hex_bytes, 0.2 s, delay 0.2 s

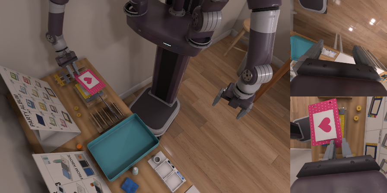R -350 838 686, 28 90 -34, -65 -8 -76, 23. L 373 655 382, 0 100 0, 82 0 -57, 94. Base. Camera 1765, 5 83 55, 100 -6 0

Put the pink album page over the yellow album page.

78877C8767D18AC8E2FFF8017FC7FE800800800000800800800
